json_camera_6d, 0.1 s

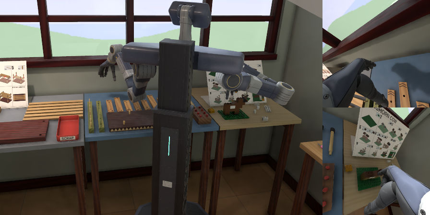R 403 -71 1838, -7 95 30, 46 -24 86, 71, tips 15 -12 123, 15 104 124, 6 44 74, -10 40 66, -21 39 60. L -342 -199 2062, -3 92 39, 68 30 -66, 96, tips 15 12 123, 21 -106 124, 4 -106 125, -13 -107 122, -28 -104 102. Base. Camera 804, 3 -92 -39
{"right": {"position": [0.403, -0.071, 1.838], "rotation": [-0.886, -0.203, 0.416, 0.457, -0.239, 0.857], "gripper": 0.071, "thumb": [0.015, -0.012, 0.123], "index": [0.015, 0.104, 0.124], "middle": [0.006, 0.044, 0.074], "ring": [-0.010, 0.040, 0.066], "little": [-0.021, 0.039, 0.060]}, "left": {"position": [-0.342, -0.199, 2.062], "rotation": [0.729, -0.251, 0.637, 0.684, 0.302, -0.664], "gripper": 0.096, "thumb": [0.015, 0.012, 0.123], "index": [0.021, -0.106, 0.124], "middle": [0.004, -0.106, 0.125], "ring": [-0.013, -0.107, 0.122], "little": [-0.028, -0.104, 0.102]}, "base": [0.000, 0.000, 0.000]}

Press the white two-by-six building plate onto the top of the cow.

{"right": {"position": [0.404, -0.071, 1.838], "rotation": [-0.886, -0.205, 0.415, 0.457, -0.239, 0.857], "gripper": 0.071, "thumb": [0.015, -0.012, 0.123], "index": [0.015, 0.105, 0.124], "middle": [0.006, 0.044, 0.074], "ring": [-0.010, 0.040, 0.066], "little": [-0.021, 0.039, 0.060]}, "left": {"position": [-0.341, -0.199, 2.062], "rotation": [0.729, -0.251, 0.637, 0.684, 0.303, -0.663], "gripper": 0.096, "thumb": [0.015, 0.012, 0.123], "index": [0.021, -0.106, 0.124], "middle": [0.004, -0.106, 0.125], "ring": [-0.013, -0.107, 0.122], "little": [-0.028, -0.104, 0.102]}, "base": [0.000, 0.000, 0.000]}
